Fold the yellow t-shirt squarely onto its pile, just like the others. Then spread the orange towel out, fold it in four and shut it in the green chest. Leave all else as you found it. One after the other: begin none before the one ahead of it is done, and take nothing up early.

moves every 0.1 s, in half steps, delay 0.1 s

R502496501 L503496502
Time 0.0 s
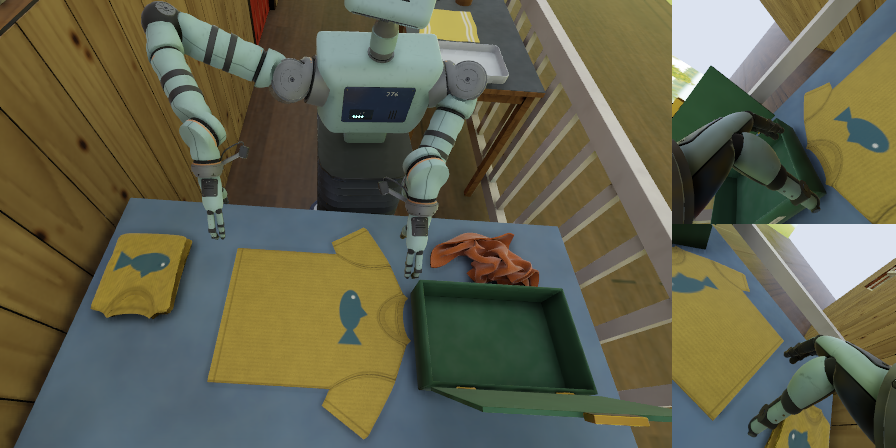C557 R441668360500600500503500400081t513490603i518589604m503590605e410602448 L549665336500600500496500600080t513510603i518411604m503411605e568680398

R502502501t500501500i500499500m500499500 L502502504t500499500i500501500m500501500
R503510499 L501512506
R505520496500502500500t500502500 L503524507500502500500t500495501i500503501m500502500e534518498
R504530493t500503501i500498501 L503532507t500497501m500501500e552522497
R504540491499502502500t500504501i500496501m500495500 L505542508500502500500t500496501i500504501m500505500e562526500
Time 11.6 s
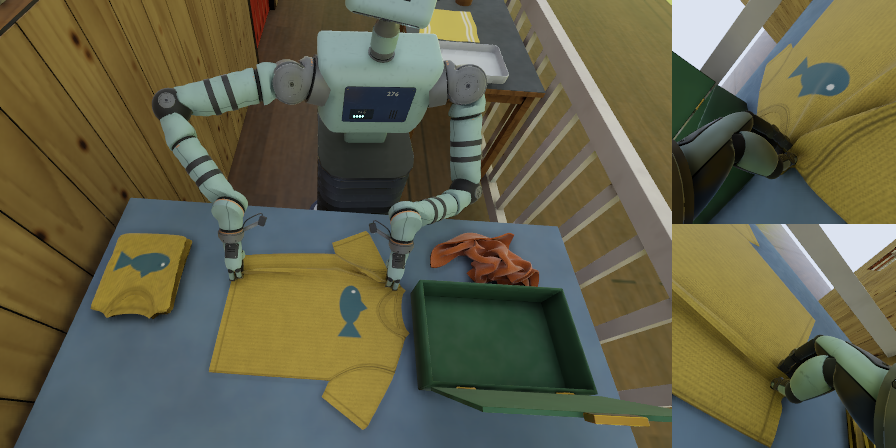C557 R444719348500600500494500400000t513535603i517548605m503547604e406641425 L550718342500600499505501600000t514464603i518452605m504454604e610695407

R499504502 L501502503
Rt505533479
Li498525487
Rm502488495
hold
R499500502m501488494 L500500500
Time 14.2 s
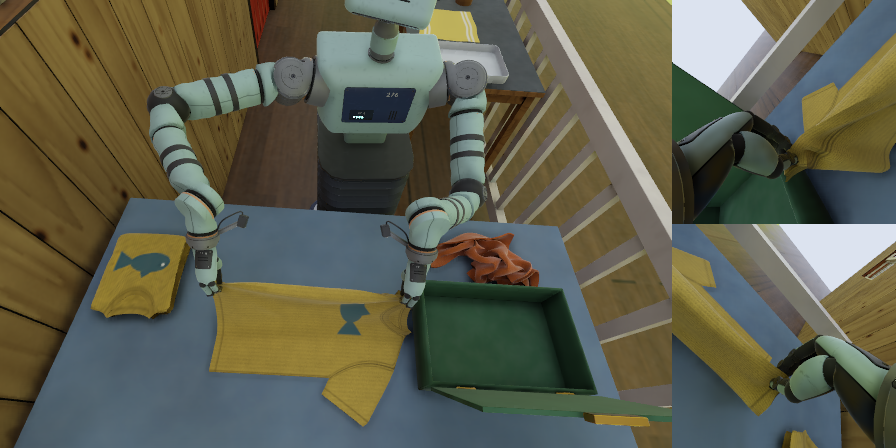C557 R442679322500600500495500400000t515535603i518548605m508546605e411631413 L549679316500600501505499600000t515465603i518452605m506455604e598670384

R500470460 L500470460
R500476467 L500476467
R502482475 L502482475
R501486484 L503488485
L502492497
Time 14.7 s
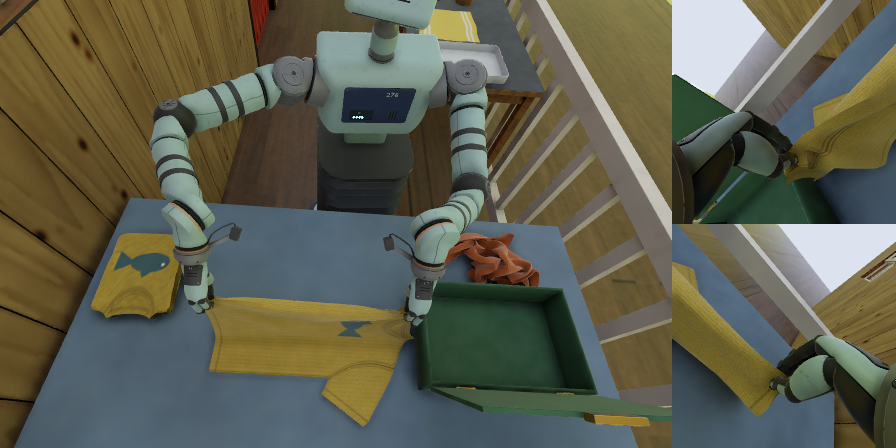C557 R441673311500600500495500400000t515535603i518548605m508546605e416633404 L548673305500600501505499600000t515465603i518452605m506455604e594659380

hold
hold
hold
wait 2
L503498502
hold
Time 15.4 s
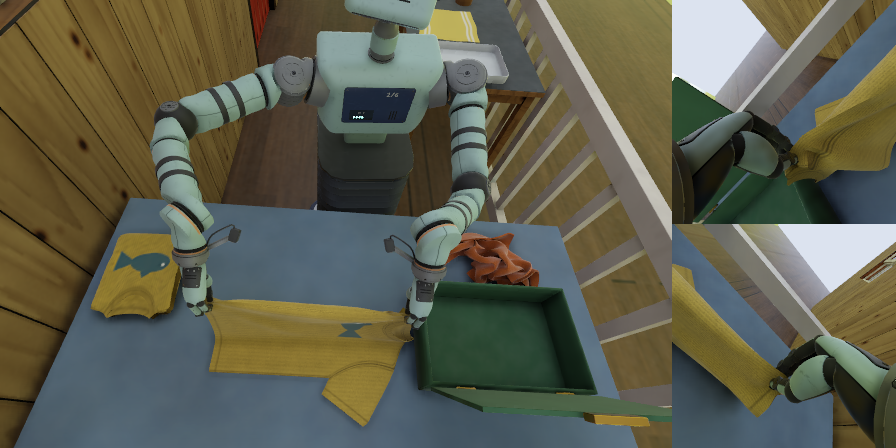C557 R441672310500600500495500400000t515535603i518548605m508546605e417633403 L548672304500600501505499600000t515465603i518452605m506455604e594658379

L502498504
hold
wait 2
R501502503 L502502504
R502510504 L503510507
R503518507 L503518507
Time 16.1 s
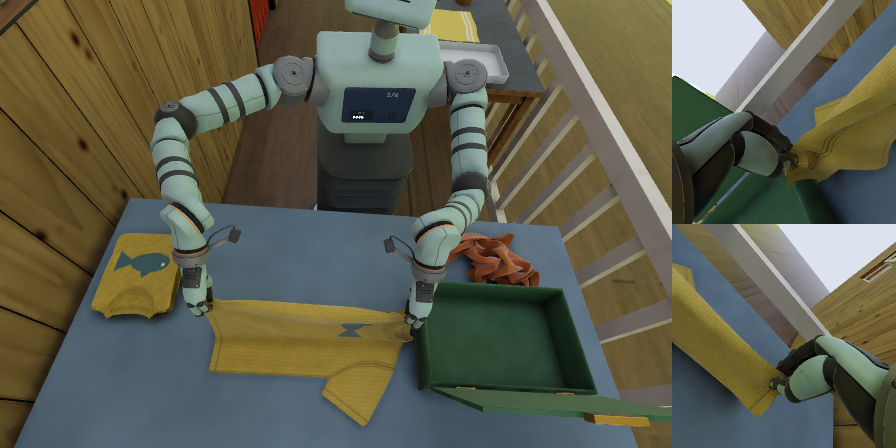C557 R441673310500600500495500400000t515535603i518548605m508546605e416633403 L548673304500600501505499600000t515465603i518452605m506455604e594659380

R502522508 L503522509
R502526511 L503526514
R503528514501502503500 L504530517
R501526520 L503526521497500501500
R503522525498500499500 L503522525
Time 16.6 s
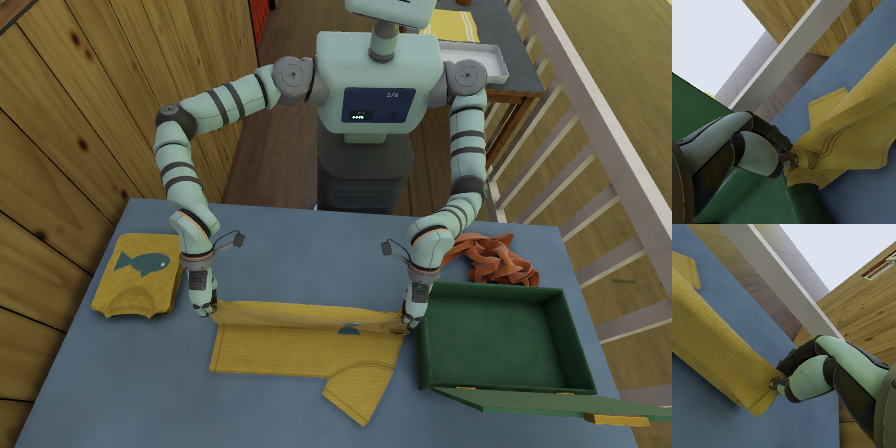C557 R441681312499600500494500400000t515535603i518548605m508546605e416635405 L548681307500600500505500600000t515465603i518452605m506455604e596664382

R504518531 L504520531
R503518535497500501500 L505520537498500499500
R503516540497500501500 L506518539496500500500e520528517
R505516541497500501500 L505516541
R505516541497500501500 L505516541497500501500
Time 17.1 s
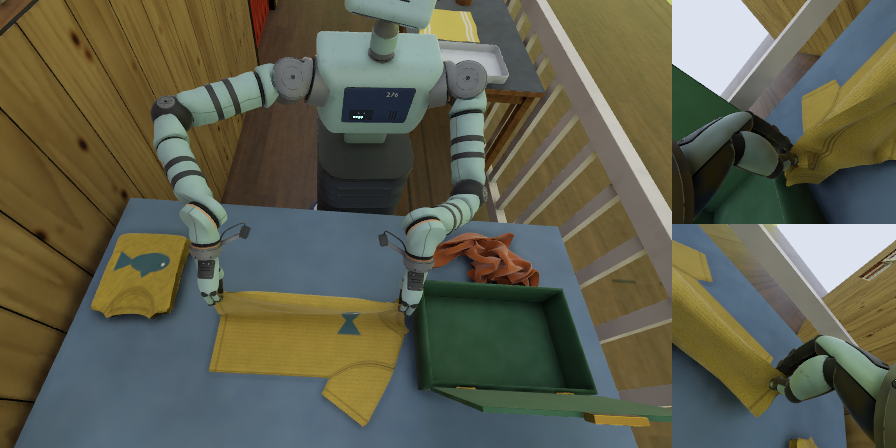C557 R442687321499600498494498400000t515535603i518548605m508546605e411635412 L549687316500600497505503600000t515464603i518452605m506455604e600673387

R503518540496500500500 L504518538497500501500
R502518537 L503520535497500501500
R503520535497500501500 L503522533497500501500
R503522533496500500500 L503524533496500500500
R504524531496500500500 L504524531496500500500
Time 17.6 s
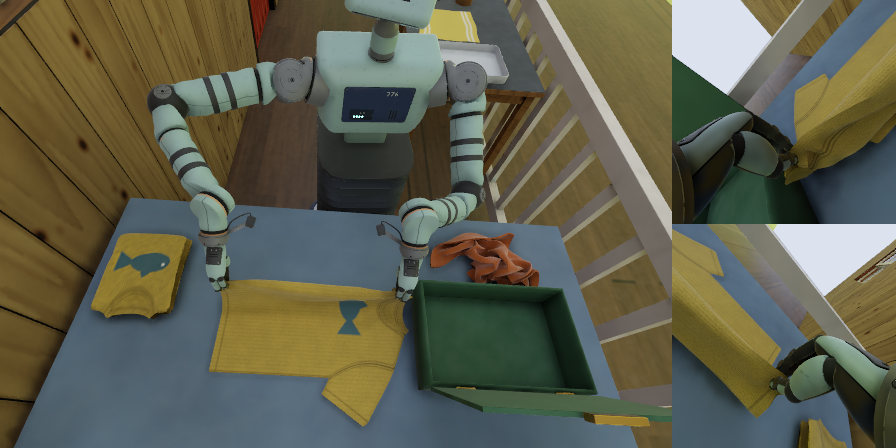C557 R442693331499600494494494400000t515535603i518548605m508546605e408634419 L549694325499600494505506600000t515464603i518452605m506455604e604682393

R502526530494500501500 L505526529496500500500
R503526528 L504528531496500500500
R505526529496500500500 L502526530494500501500
R504524531494500501500e495502516 L502524530494500501500
R503520533494500501500e495500516 L504522531496500500500
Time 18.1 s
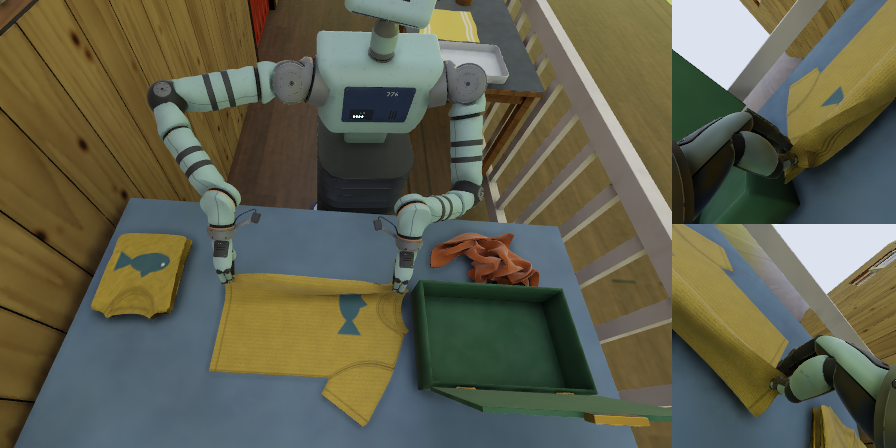C557 R443702338499599489494489401000t515535603i518548605m508546605e406635425 L550702333500599488505512599000t515464603i518452605m506455604e608689400

R502520534494500501500e495500516 L504522534496500500500
R503520535496500500500 L505520537494500501500
R503514535496500500500 L503514535494500501500
R504514538494500501500 L502514537494500501500
R503514540494500501500 L503514540494500501500e518514524
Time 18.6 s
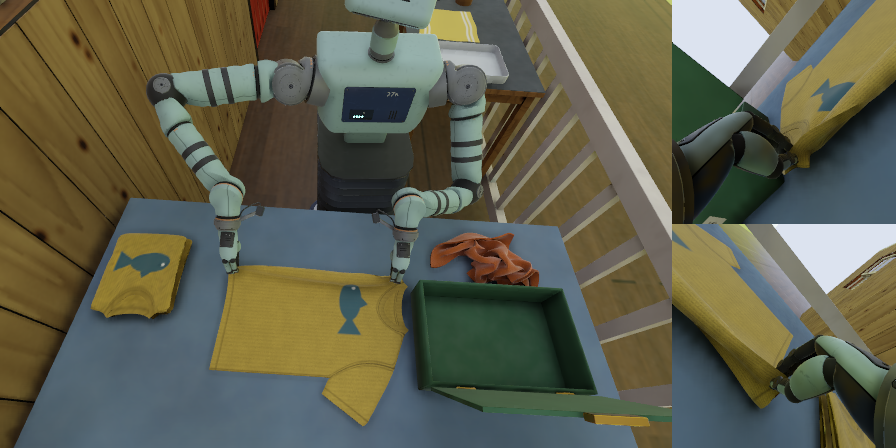C557 R443707347499599484495484401000t515535603i518548605m508547605e404634430 L550707342499599483505517598000t515464603i518452605m507455604e612695408

R503512540494500501500 L506514539496500500500
R504512538496500500500 L504514538496500500500
R504514538496500500500 L504514538496500500500
R501514539494500501500 L504514538496500500500
R501512539494500501500 L504514538494500501500
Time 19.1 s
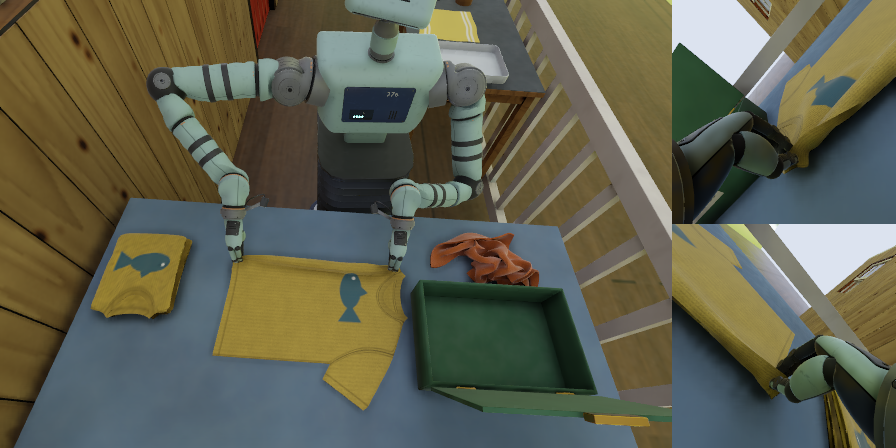C557 R444712358498598479495479402000t515535603i518548605m508547605e403633435 L551712352499598478506522597000t515464603i518452605m507455604e616699415

R504512538496500500500 L504512538
R504510534497500501500 L503510535497500501500
R503508528497500501500 L503508528e511504516
R502504523497500501500 L503506521497500501500
R502502516 L502504516
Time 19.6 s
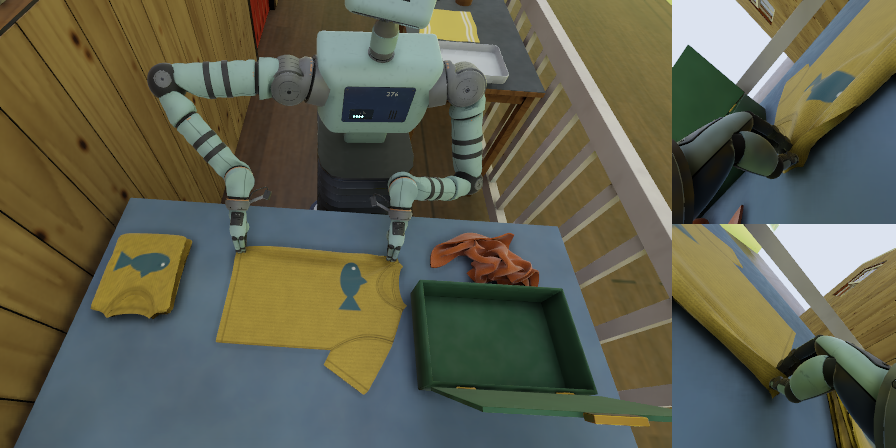C557 R444715366498597475495475403000t515535603i518548605m508547605e402633439 L552715361498597475505525597000t515464603i518452605m507455604e619702423

R502500508 Lt504467479
hold
L502498501
R501496503 Lm498511494
hold
Rt503530482i498477488m497489494 Lt503470482i498523488m497510495
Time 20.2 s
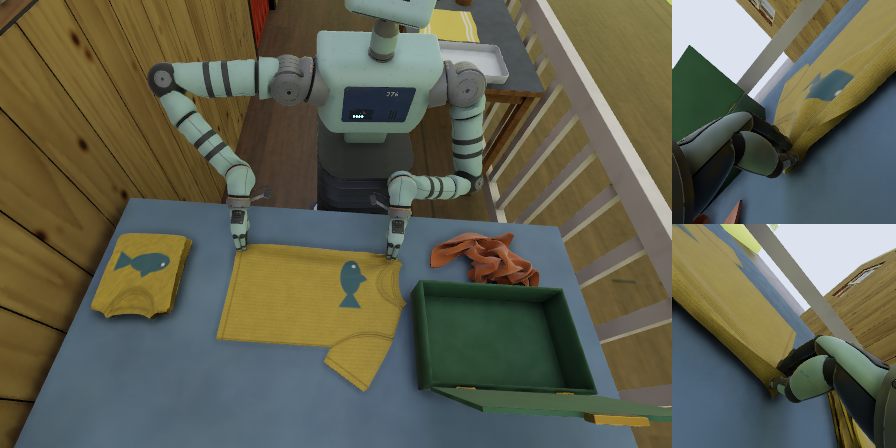C557 R444716368498597475495475403000t515535603i518548605m508547605e402633440 L551716362498597475505526597000t515464603i518452605m507454604e619702424

R502496501498500499500t500517493i498486494m496494497 Lt500484492i499514494m497505497
Rt498498500i499500499m497502500 L502496501498500499500t498503500i499500499m497497500
R501496503t499494501i500502500m498503500 Lt498507502i499498500m499496501
Rt499489501i501506500m499508500 Lt497511501i499494500m499492501
Rt499490502m498506501 L501496503t498511502i500494501
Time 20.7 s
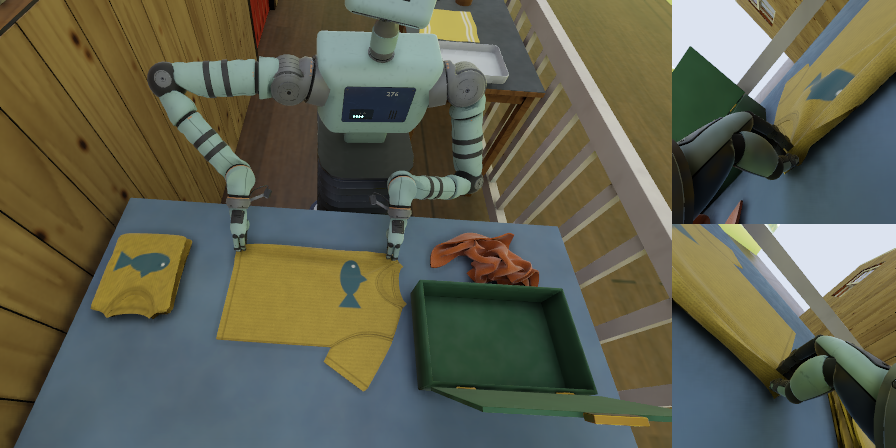C557 R444716368499597474495474404003t513533603i517549605m504548605e402633440 L552716362499597474506526596002t514467603i518452605m504452605e619702424

Rt500492501i501506501m499506501 Lt499508500i500494500m500494500
R502494501t500496500i500503500 L502496501t500503500
Rt500495500i500505500m500505500 L502496501t500504500i500496500m500495500
Rt500495500i500506500m500506500 L502494501t500505500i500494500m500494500
R502496504i500505500
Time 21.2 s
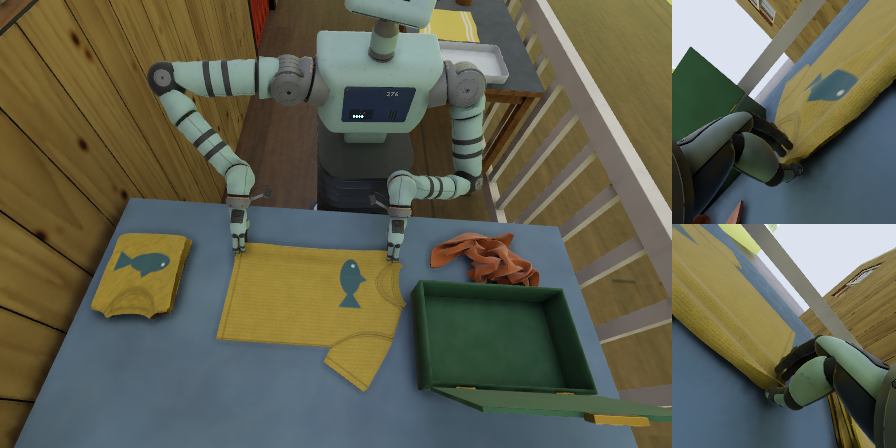C557 R444716368499597474495474404021t513522605i518556605m503556606e402633440 L551716362499597474506526596020t512477604i518444605m503444605e619702424

Rt500497500
R502496501498500499500
hold
hold
R501494503i500499500 L501496503
